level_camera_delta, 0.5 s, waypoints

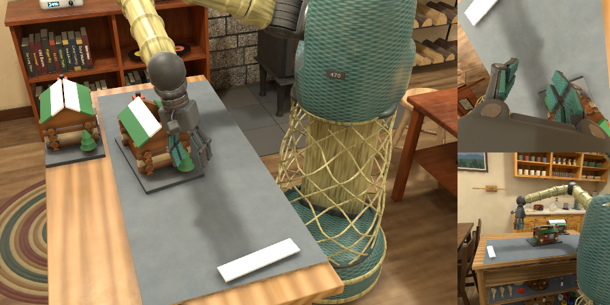R -97 674 946, 20 98 -6, -92 21 33, 64. Base. Camera 851, 0 57 82, 100 1 0

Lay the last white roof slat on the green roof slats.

R624562352510564515500 B500500500
